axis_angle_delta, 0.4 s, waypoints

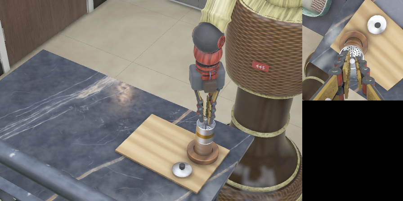R 584 -52 173, -4 5 -100, 57 -82 -7, 10. Camera 1638 291 1167, -68 -34 -65, -46 89 2

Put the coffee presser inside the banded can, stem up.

position: 0.0 0.0 -1.5; rotation: -0.08 -0.99 -0.08 0.2; gripper: 2.5
